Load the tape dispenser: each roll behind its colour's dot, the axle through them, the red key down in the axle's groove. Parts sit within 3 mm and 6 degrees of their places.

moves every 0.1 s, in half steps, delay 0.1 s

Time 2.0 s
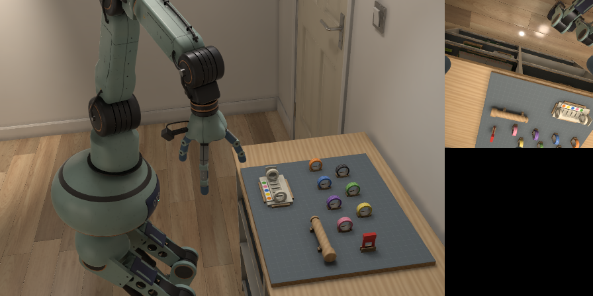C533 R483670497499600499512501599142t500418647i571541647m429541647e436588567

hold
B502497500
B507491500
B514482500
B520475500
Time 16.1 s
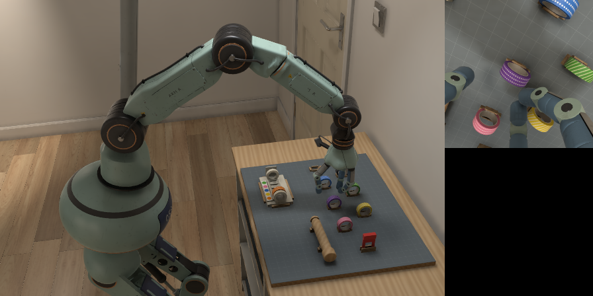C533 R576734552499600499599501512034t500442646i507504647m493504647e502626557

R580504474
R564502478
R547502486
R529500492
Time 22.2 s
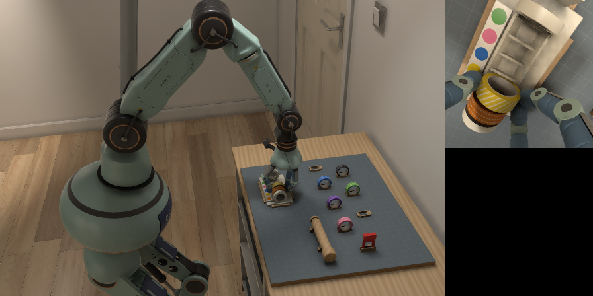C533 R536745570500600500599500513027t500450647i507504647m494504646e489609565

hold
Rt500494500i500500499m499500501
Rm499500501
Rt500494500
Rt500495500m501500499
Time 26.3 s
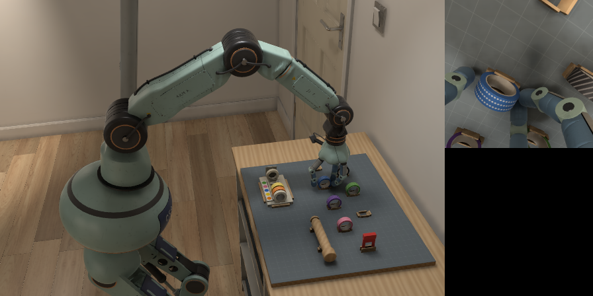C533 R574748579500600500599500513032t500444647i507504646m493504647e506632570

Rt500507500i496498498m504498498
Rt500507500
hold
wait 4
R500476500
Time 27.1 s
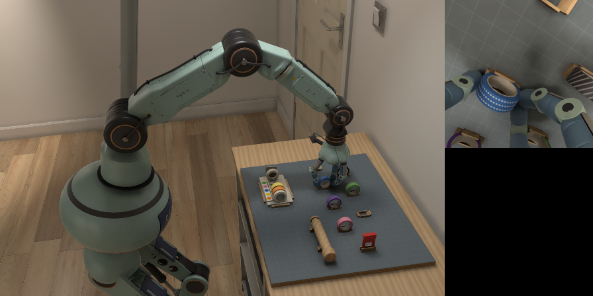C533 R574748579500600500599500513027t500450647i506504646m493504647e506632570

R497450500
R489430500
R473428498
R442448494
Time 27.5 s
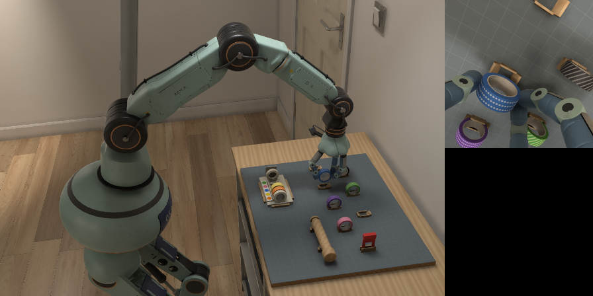C533 R573739579500600500599500513027t500450647i506504646m493504647e502626570

R413472489
R397490487
R391496487
R401502488
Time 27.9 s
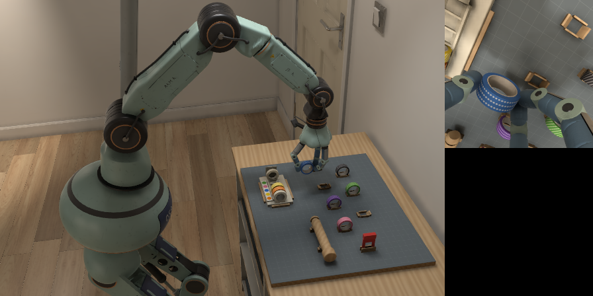C533 R556731577501600500599499513027t500450647i506504646m493504647e490611568

R414506490
R441522492
R465538495
R484546498
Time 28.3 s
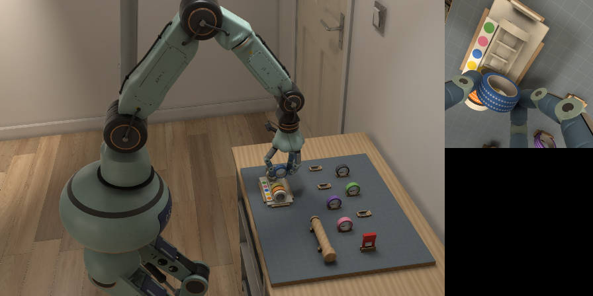C533 R538733575501600500599499513027t500450647i506504646m493504647e482604566

R497544500
R500528500
R500510500
R500502500
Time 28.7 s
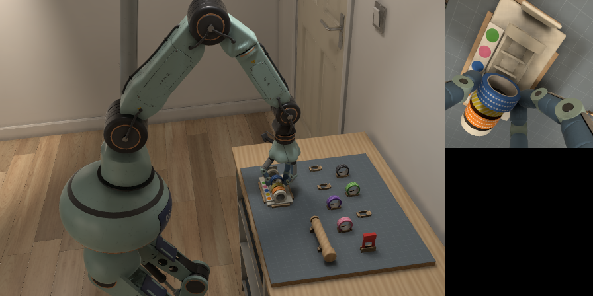C533 R536742575500600500599500513027t500450647i506504646m493504647e486608567

hold
hold
hold
R500504500
R499508499497500500500
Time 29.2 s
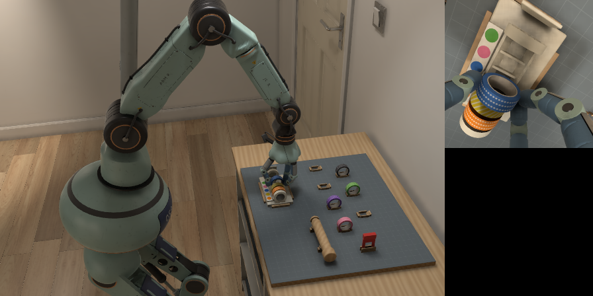C533 R536742575500600500599500513027t500450647i506504646m493504647e487608567

R499512499
R500512500
R500508500
hold
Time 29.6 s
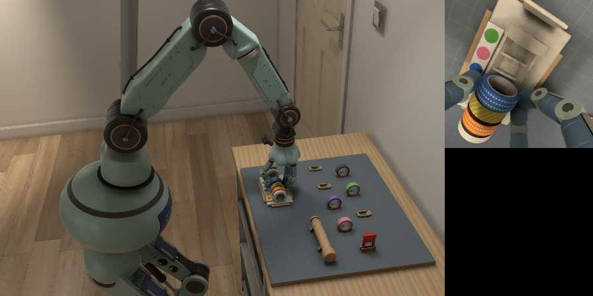C533 R536744575500600499599500513027t500450647i506504646m493504647e488609567

hold
hold
Rt500494500i501500501m499500500
Rm499500500
Rt500494500m501500500
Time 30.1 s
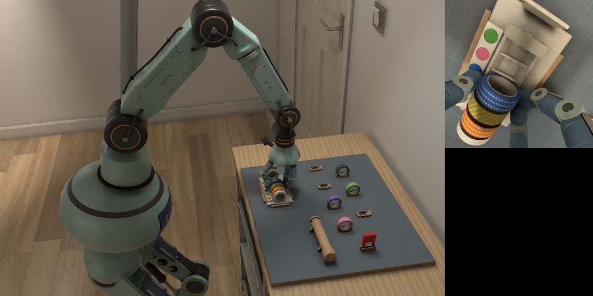C533 R536745575500600499599500513029t500449647i507504646m493504647e488609567

Rt500494500m501500500
Rt500496500
Rt500498500
hold
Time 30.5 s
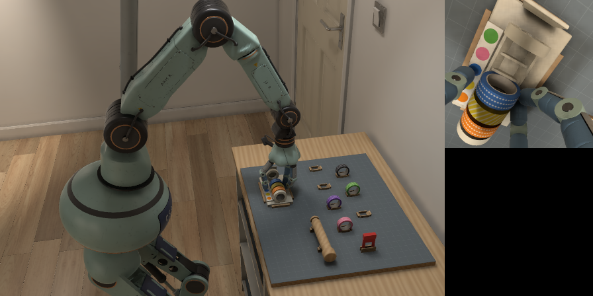C533 R536745575500600499599500513035t500441647i508504647m493504647e488609567

Rt500501500
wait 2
R504486502
R508468500
R513450493
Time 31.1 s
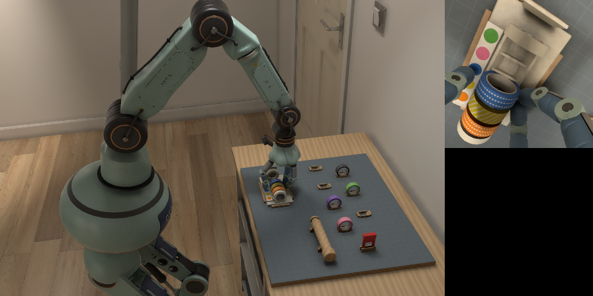C533 R536743575500600499599500513034t500442647i508504647m493504647e488609567

R520442481
R541462459
R560488438
R572502427
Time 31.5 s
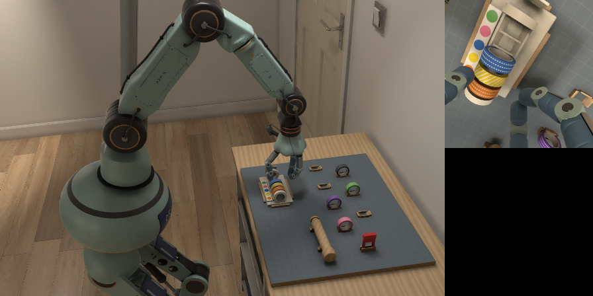C533 R541733571500600499599500513034t500442647i508504647m493504647e484605565

R573506423501500499500
R572506424
R570506429
R570506429
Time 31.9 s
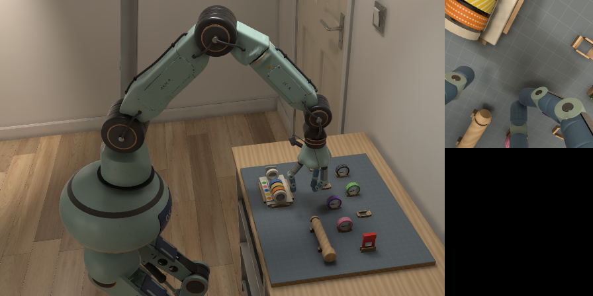C533 R557734554500600500599500513034t500442647i508504647m493504647e492613558

R570506426
R566504430
R559504440
R547504453
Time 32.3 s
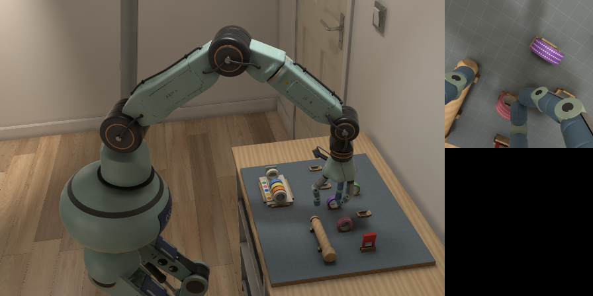C533 R571735539500600500599500513034t500442647i508504647m493504647e500624551

R532502467
R519500482
R507502493
R501500499500498500500
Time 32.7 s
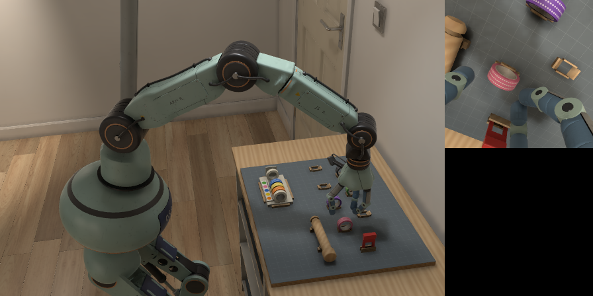C533 R579736531500600500599500512034t500442647i508504647m493504647e504631547

hold
hold
hold
R501518499
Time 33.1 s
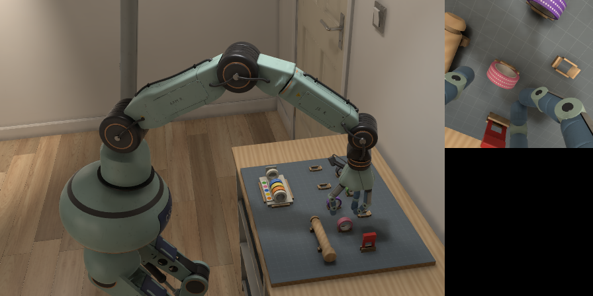C533 R579736531500600500599500513034t500442647i508504647m493504647e505632547

R504536496
R503544494
R502540496
R499536499
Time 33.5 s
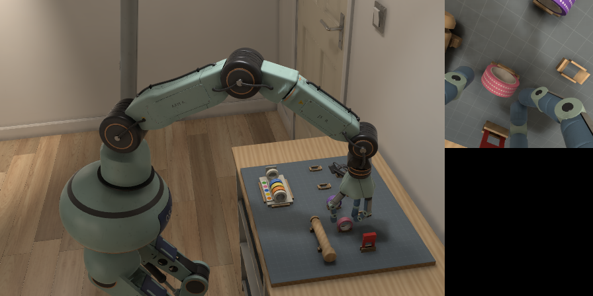C533 R580743530500600500599500513034t500442647i508504647m493504647e506635546

R499530499
R500518500
R499506501
hold
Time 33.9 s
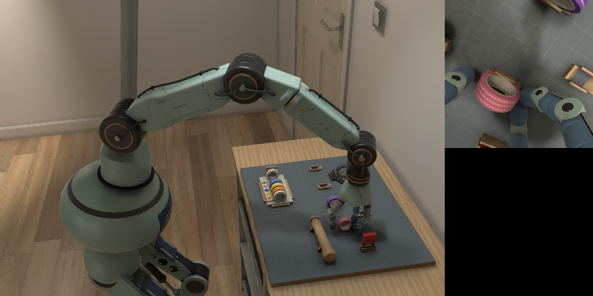C533 R580748530500600500599500513034t500442647i508504647m493504647e508639546

hold
hold
Rt500507500i496498498m504498498
hold
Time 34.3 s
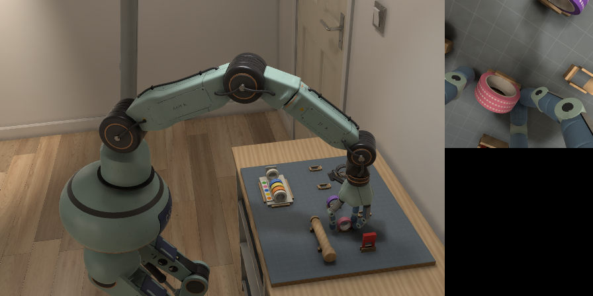C533 R580748530500600500599500513034t500442647i508504647m493504647e508639546

Rt500507500i496498498m504498498
Rt500507500
Rt500507500
hold
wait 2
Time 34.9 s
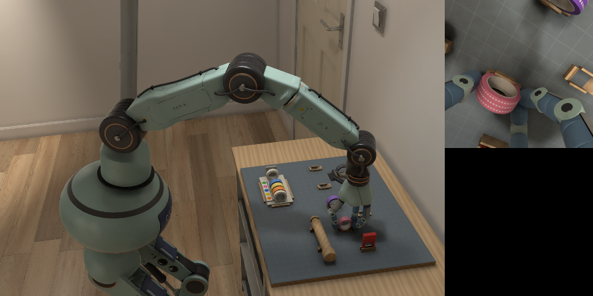C533 R580748530500600500599500513027t500450647i507504647m494504647e508639546

hold
R500478500
R500454500
R494434505
R487428515
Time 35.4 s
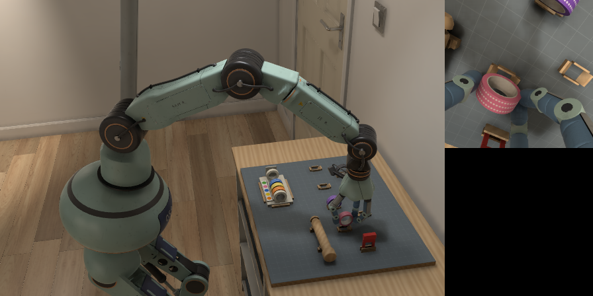C533 R579741530500600500599500513027t500450647i507504647m494504647e507636546

R466446537
R449470556
R438486572
R434494576
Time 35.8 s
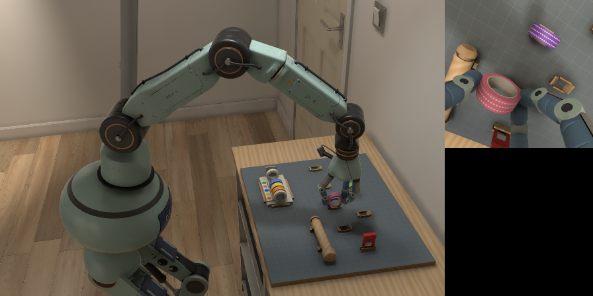C533 R571731539500600500599500513027t500450647i507504647m494504647e500623550

R430500577
R430500577
R430500580
R431500578
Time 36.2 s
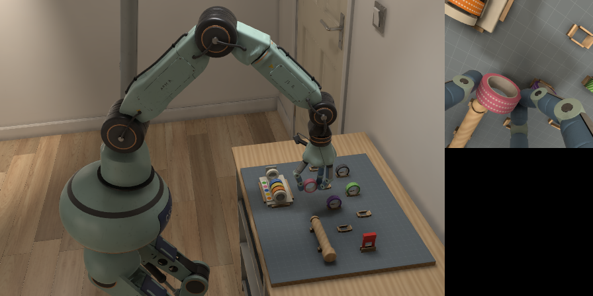C533 R556731556501600500599499513027t500450647i507504647m494504647e491612558

R432500577
R434500573
R440502565
R450508555
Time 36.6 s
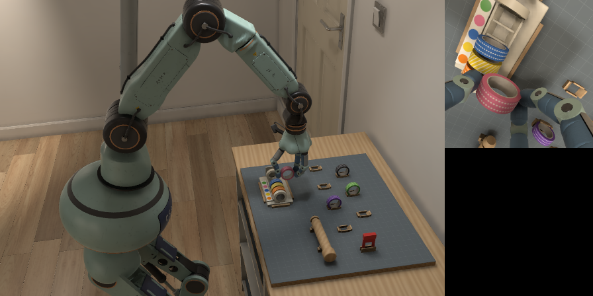C533 R541731573501600500599500513027t500450647i507504647m494504647e484605565

R468524539
R484540521
R494544508
R499540501
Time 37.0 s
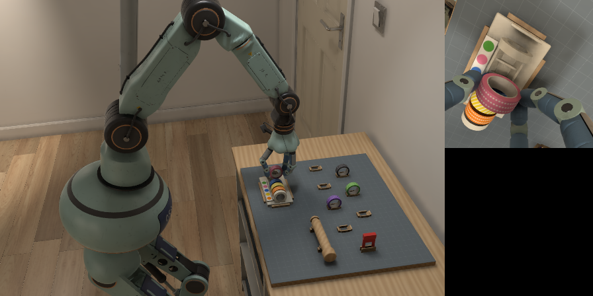C533 R535737580500600500599500513027t500450647i507504647m494504647e483605569

R499526499
R500512500
hold
R500500500
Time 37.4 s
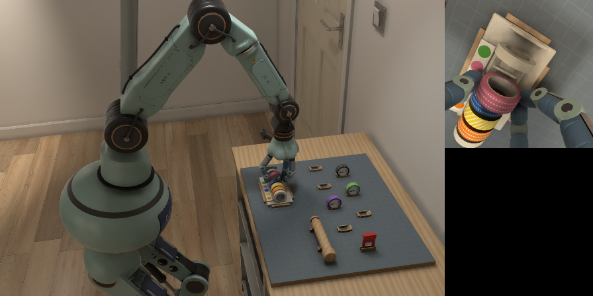C533 R535742580500600500599500514027t500450647i507504647m494504647e487608569

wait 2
R500500500499502501500
R500502500497504500500
R499506499
R499508499
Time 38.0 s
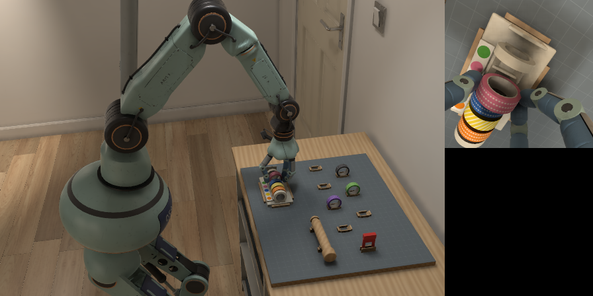C533 R535742580500600499599500512027t500450647i507504647m494504647e487608569

R500512500
R500514500
hold
hold
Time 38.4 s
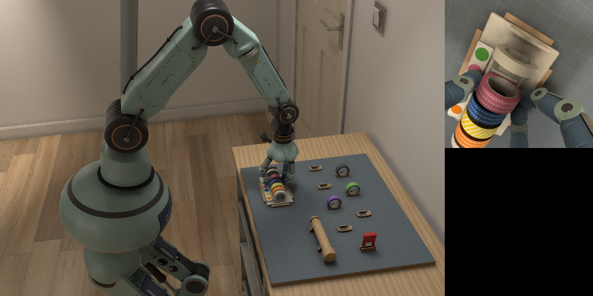C533 R535745580500600499599500512027t500450647i507504647m494504647e488609570

R500500500
hold
Rt500494500i501500500m499500500
hold
Rt500494500
Rt500494500i499500500
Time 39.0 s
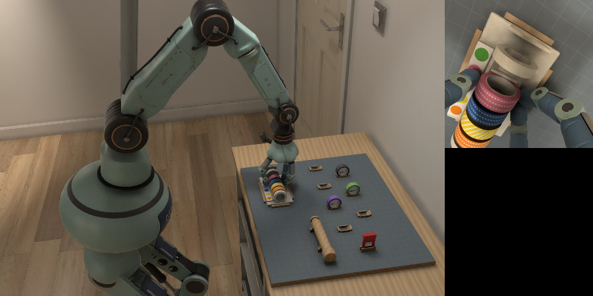C533 R535745580500600499599500512031t500446647i508504647m493504647e488610570

Rt500495499
Rt500498499
hold
Rt500501500m501500500
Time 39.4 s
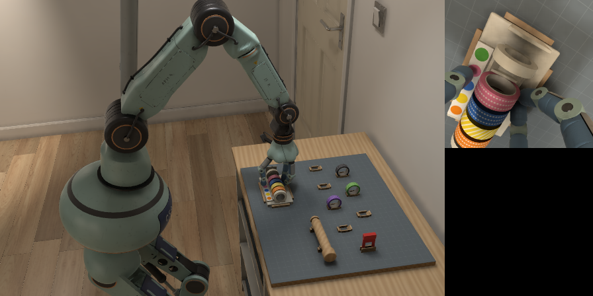C533 R535745580500600499599500512035t500441647i507504647m492504647e488610570

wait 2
R503486500
R508470500
R513452499
R521442496
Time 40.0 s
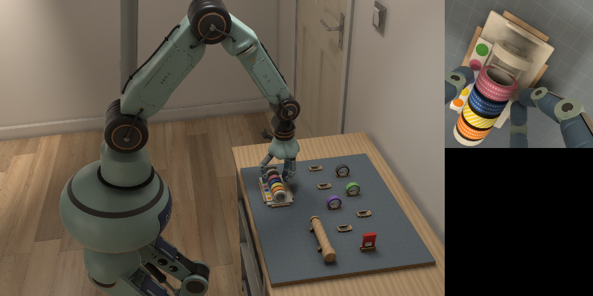C533 R536741580500600499599500512034t500442647i507504647m493504647e487608569

R550456492
R578482487
R594502486
R600506483
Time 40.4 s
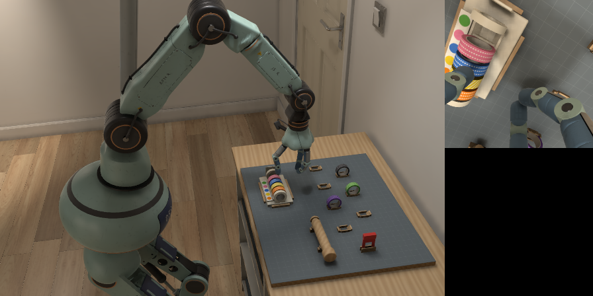C533 R549733578500600499599500512034t500442647i507504647m493504647e486608568

R598506485
R597504483501498499500
R597506483
R595506485
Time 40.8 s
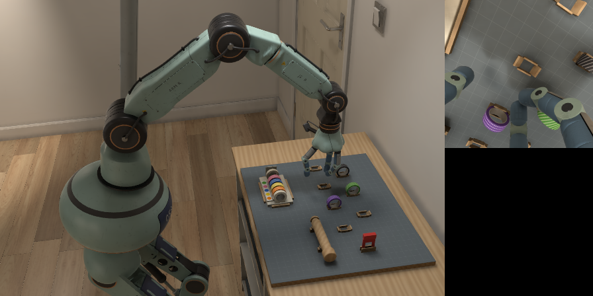C533 R570734574499600500599501513034t500442647i507504647m493504647e498620567

R588506486
R580504486
R561502489
R546502493501498499500
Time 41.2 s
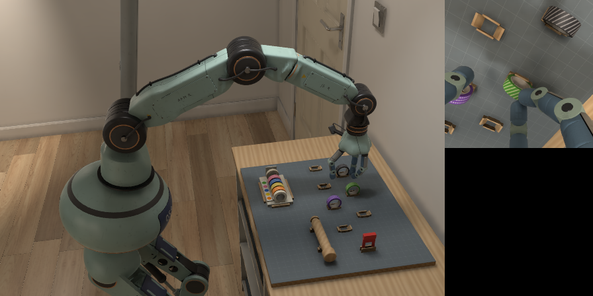C533 R588735571499600500599501512034t500442647i507504647m493504647e508636566

R526502498
R510502499
hold
hold
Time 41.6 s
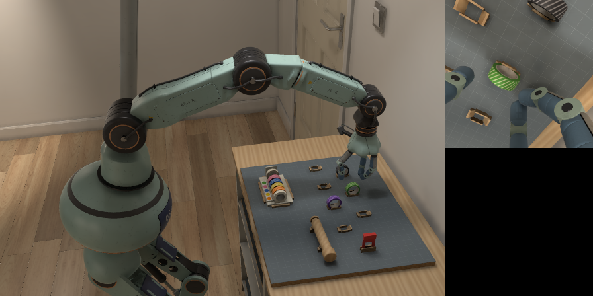C533 R593736570499600500599501513034t500442647i507504647m493504647e512643566

R504516496
R509534495
R507544496
R503540497
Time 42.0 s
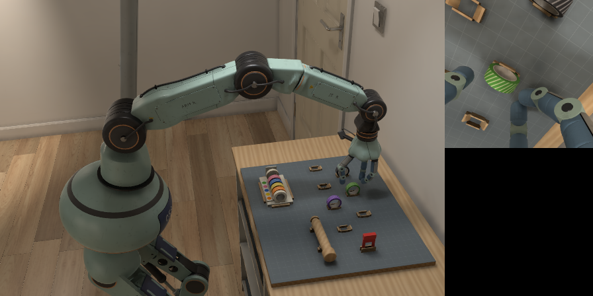C533 R594740570499600500599501513034t500442647i507504647m493504647e513646566

R499536499499502499500
R497530500
R499518501
R500506500
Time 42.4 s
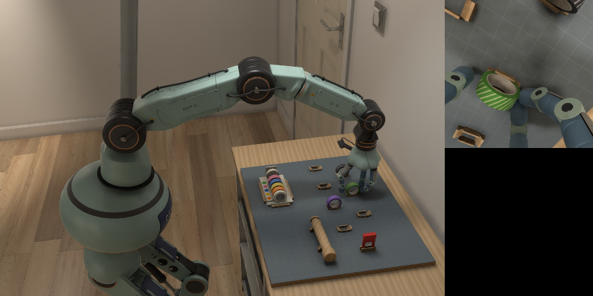C533 R594748569500600500599500512035t500442647i507504647m493504647e514650566

hold
hold
Rt500507500i496498498m504498498
hold
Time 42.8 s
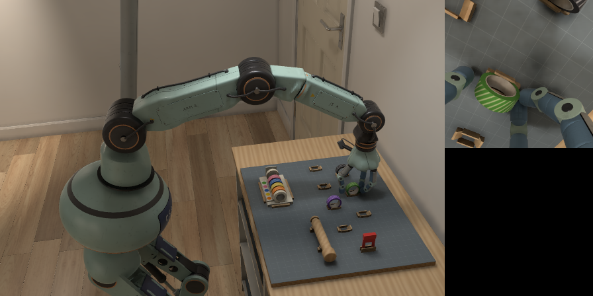C533 R594748569500600500599500512034t500442647i507504647m493504647e514651566

Rt500507500m504498498
Rt500507500
Rt500507500
hold
hold
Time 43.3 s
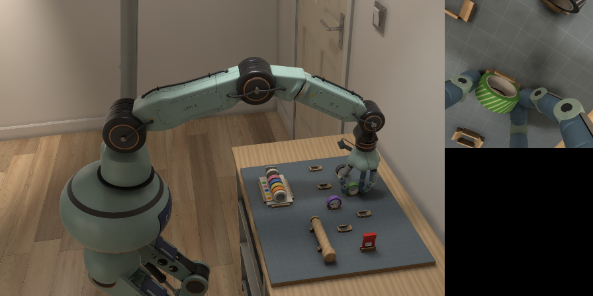C533 R594748569500600500599500512028t500450647i507504647m494504647e514651566

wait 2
R500476500
R497450500
R489430502
R476426506
